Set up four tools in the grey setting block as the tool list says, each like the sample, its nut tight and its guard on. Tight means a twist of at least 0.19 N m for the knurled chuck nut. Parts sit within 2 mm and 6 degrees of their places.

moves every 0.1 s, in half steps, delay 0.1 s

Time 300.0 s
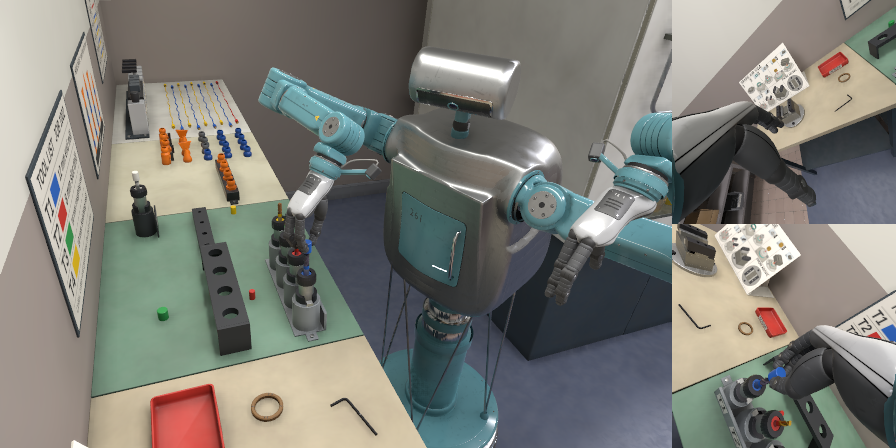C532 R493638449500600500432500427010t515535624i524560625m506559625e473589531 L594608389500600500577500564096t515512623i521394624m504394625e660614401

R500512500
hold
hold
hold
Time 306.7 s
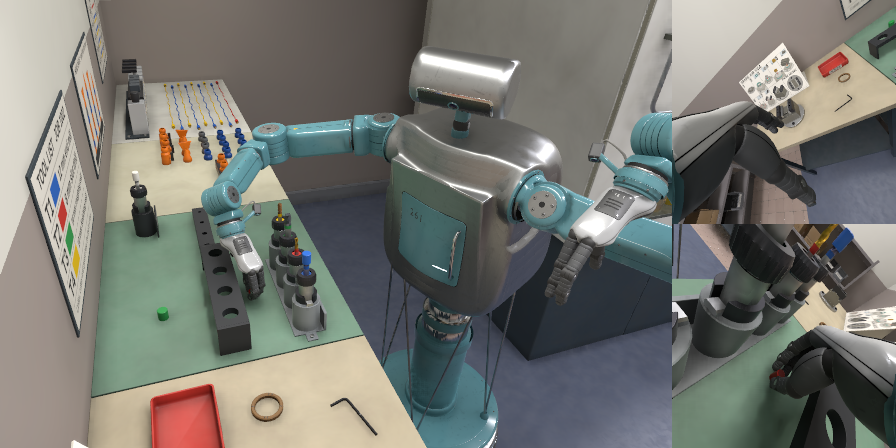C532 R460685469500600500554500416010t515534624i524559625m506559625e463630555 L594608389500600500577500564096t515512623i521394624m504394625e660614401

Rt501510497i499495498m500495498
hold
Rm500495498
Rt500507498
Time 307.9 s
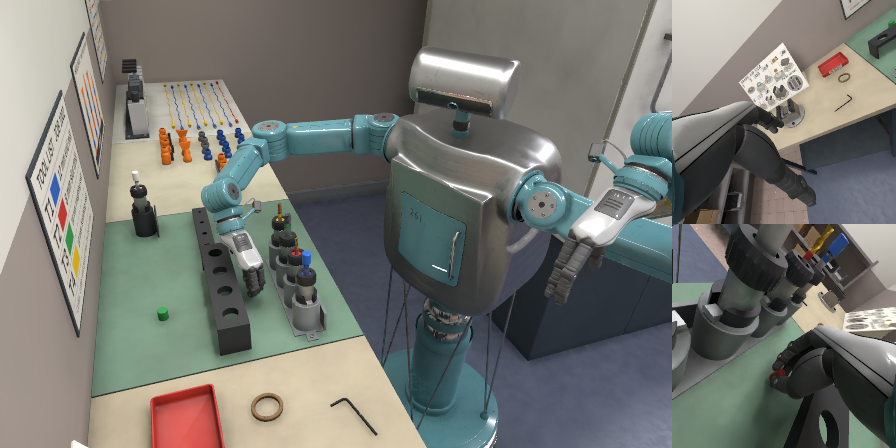C532 R461679468500600500552500415006t516536624i524557625m507558625e463626556 L594608389500600500577500564096t515512623i521394624m504394625e660614401

R530414497500524500500
R538404498500530500500e501446524
R540402498500534500500e503438520
R542404496500534498500
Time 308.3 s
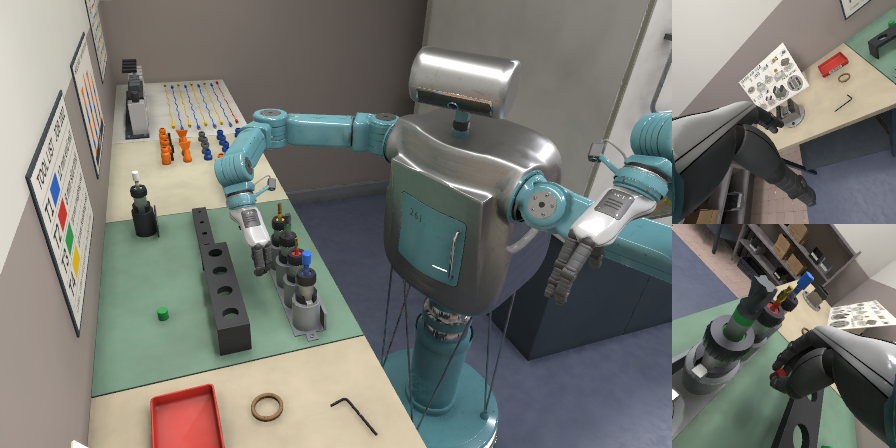C532 R467662468499600500537500407006t516536624i524557625m507558625e463616561 L594608389500600500577500564096t515512623i521394624m504394625e660614401

R544408496500536498500
R544412496500536498500
R544416496500536500500
R544428496502536500500
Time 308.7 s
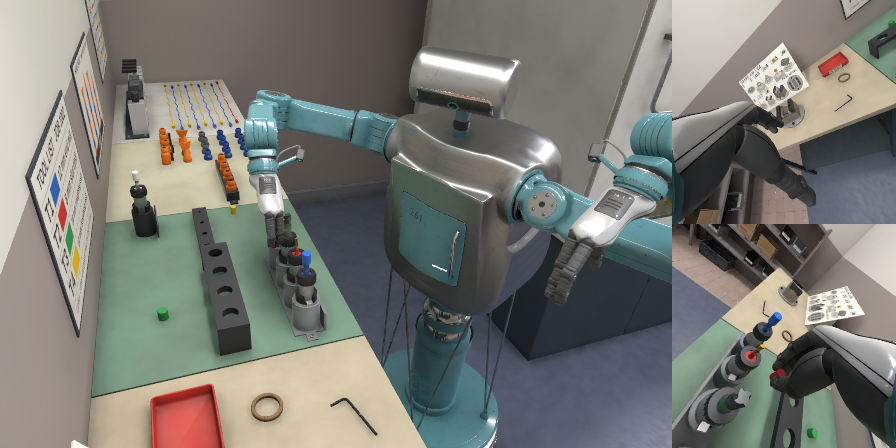C532 R477643467500600500512500401006t516536624i524557625m507558625e464605561 L594608389500600500577500564096t515512623i521394624m504394625e660614401

R542442498500534498500
R536460497500528498500
R526482497500524500500e508470490
R520508497500516500500e506480494
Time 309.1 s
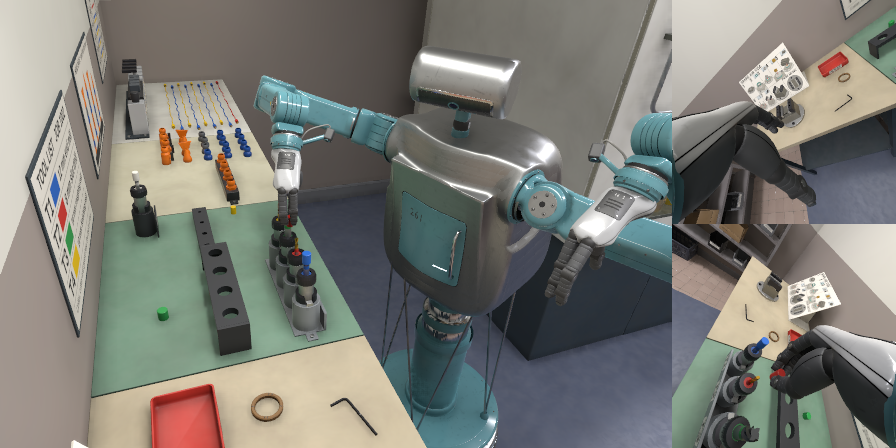C532 R485632467500600500489500401006t516536624i524557625m507558625e466597559 L594608389500600500577500564096t515512623i521394624m504394625e660614401

R512530498500510500500e500500496
R506534500
R502522500
R500510500
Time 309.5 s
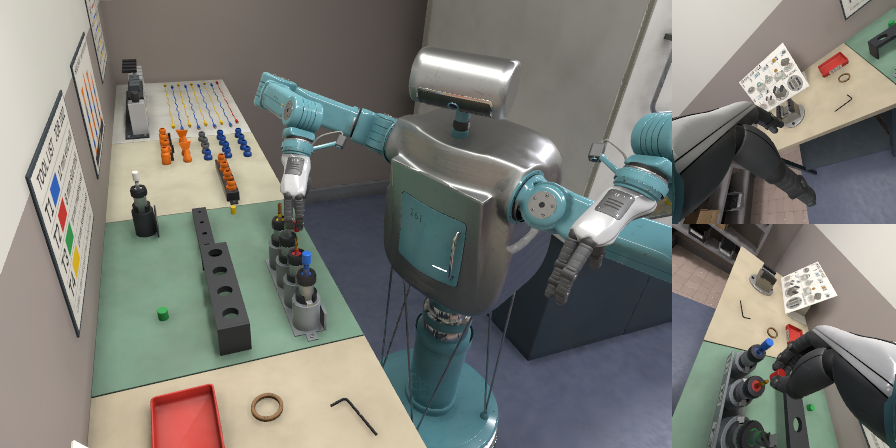C532 R487637466500600500482500402006t516536624i524557625m507558625e466598558 L594608389500600500577500564096t515512623i521394624m504394625e660614401

hold
hold
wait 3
R498508500
R498518500
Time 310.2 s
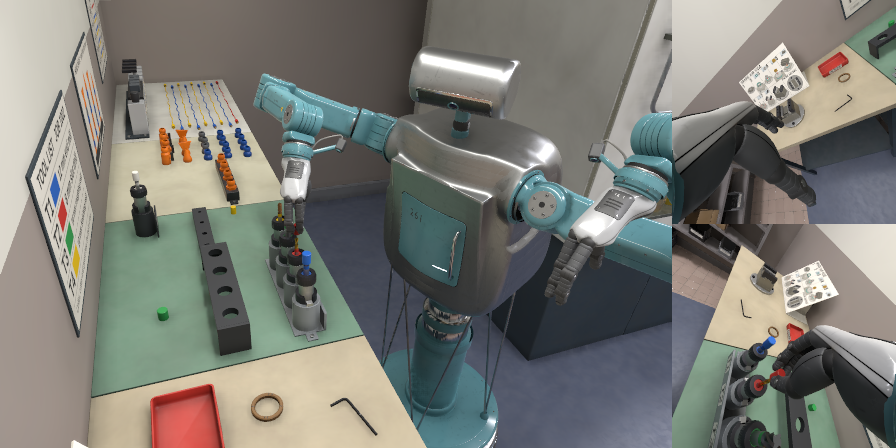C532 R487638466500600500482500402006t516536624i524557625m507558625e466598559 L594608389500600500577500564096t515512623i521394624m504394625e660614401

R498522500
R500518500
R500510500
Rt501508497i499497499
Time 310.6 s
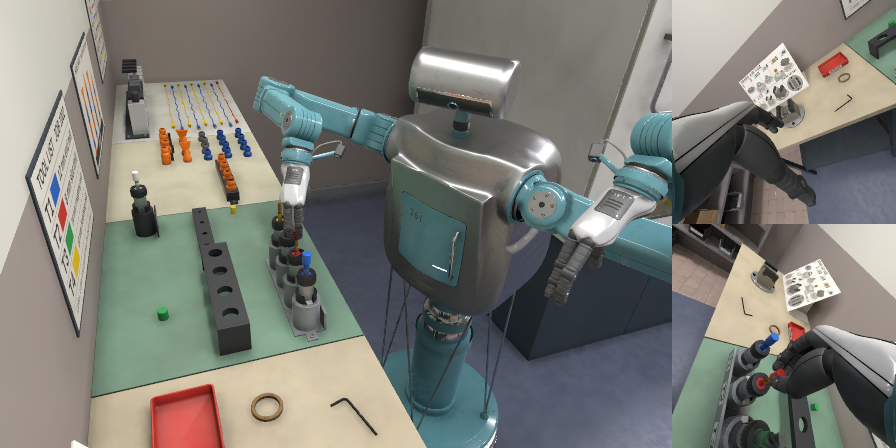C532 R487642466500600500482500402006t516536624i524557625m507558625e465600559 L594608389500600500577500564096t515512623i521394624m504394625e660614401

hold
hold
R500512500
R500522502
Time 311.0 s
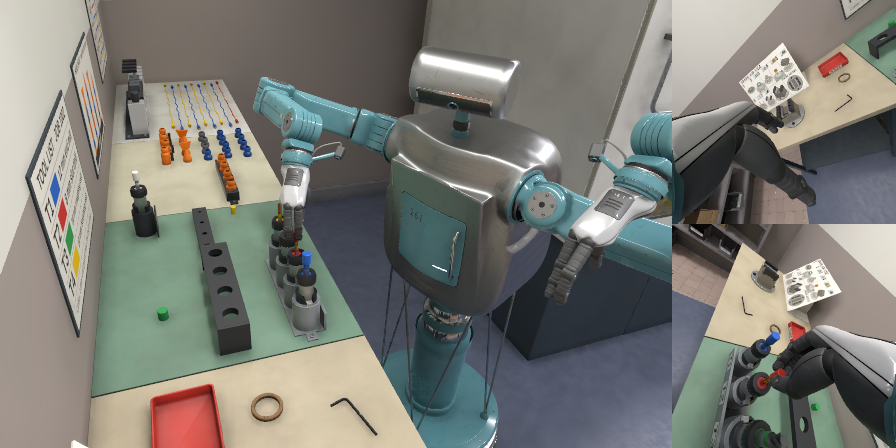C532 R487643466500600500482500402006t516537623i524558625m507558625e465601559 L594608389500600500577500564096t515512623i521394624m504394625e660614401

R500522502
R500516500
hold
hold
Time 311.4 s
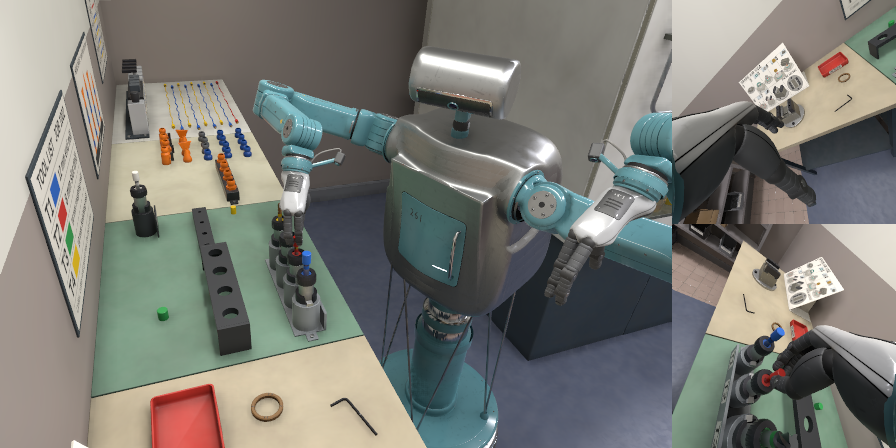C532 R487646466500600500482500402006t516537623i524558625m507558625e465602559 L594608389500600500577500564096t515512623i521394624m504394625e660614401

R500502500
hold
hold
Rt500504499i500499500m500498499
R500500500t500500501i500499500m500499500
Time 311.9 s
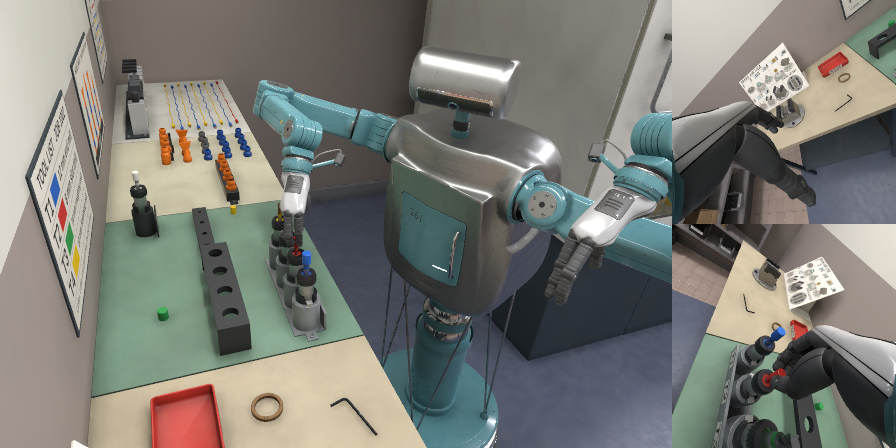C532 R487646466500600500482500402006t516537623i524558625m507558625e465602559 L594608389500600500577500564096t515512623i521394624m504394625e660614401

Rt500499500i500501500m500501500
Rt500499500i500502500m500502500
Rt500498499i500503500m500503500
Rt500497500i500503500m500503500
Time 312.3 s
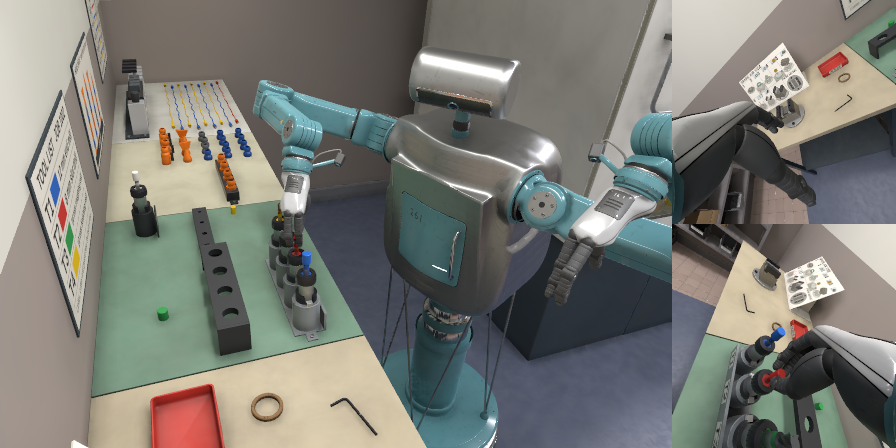C532 R487646466500600500482500402011t516534624i524560625m507560625e465602559 L594608389500600500577500564096t515512623i521394624m504394625e660614401

Rt500496500i500504500m500504500
Rt500496500i500504500m500504500
Rt500496500
R500494500t500494501i500505501m500505501
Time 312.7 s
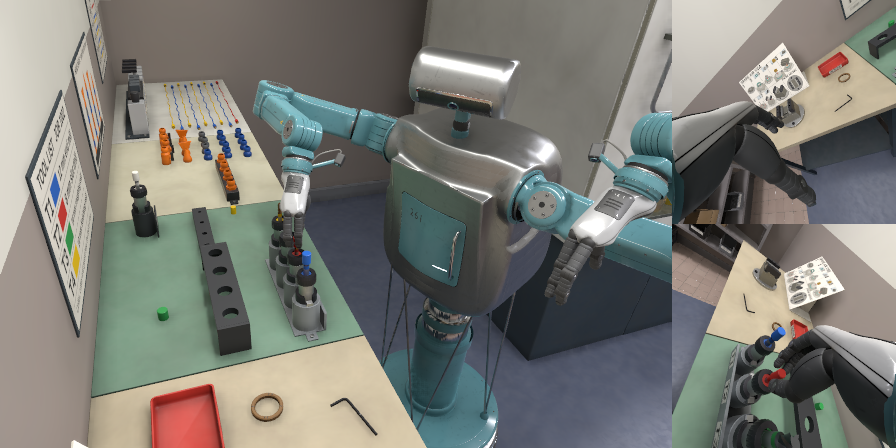C532 R487646466500600500482500402020t516530623i524564625m507565625e465602559 L594608389500600500577500564096t515512623i521394624m504394625e660614401

R500482500t500494501i500505501m500505501
R494470500500502500500i500504500
R484464497500504500500
R466472491500510500500
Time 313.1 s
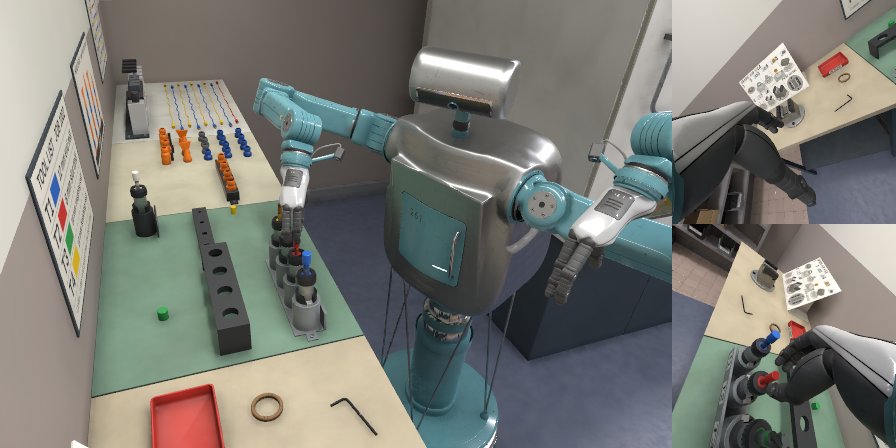C532 R485641466500600500481500402030t515524624i524569625m507569626e465600559 L594608389500600500577500564096t515512623i521394624m504394625e660614401

R445488486500518500500i500501500e502492496
R423506481500524500500e500498492
R407520478500530500500
R399532476500532500500
